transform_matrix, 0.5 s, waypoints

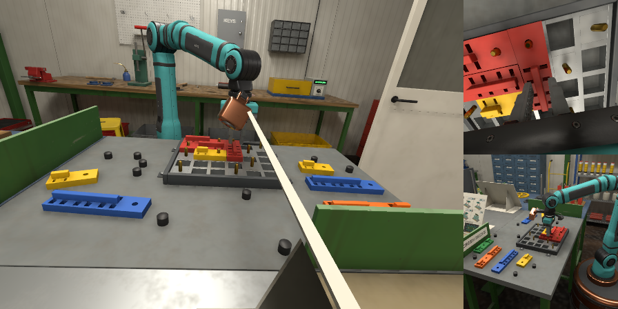R 535 130 70, 0 0 -100, 36 93 0, 24. Camera 1130 -166 303, -83 40 -39, 40 91 7
matrix: -0.934 0.358 0.004 0.535 0.358 0.934 -0.004 0.130 -0.005 -0.002 -1.000 0.070; gripper: 0.024

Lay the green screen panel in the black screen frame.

matrix: -0.976 -0.216 0.033 0.699 -0.219 0.968 -0.125 0.170 -0.005 -0.129 -0.992 0.087
